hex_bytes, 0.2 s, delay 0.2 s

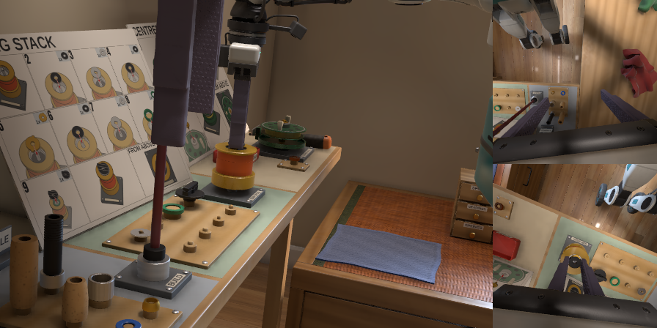R 12 274 1191, 0 100 0, -5 0 -100, 29. L -38 115 577, 0 100 0, -11 0 -99, 128. Base. Camera 380, 3 26 97, 99 -10 0

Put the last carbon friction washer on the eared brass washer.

800800809800800800A80800800800800800800000800800800
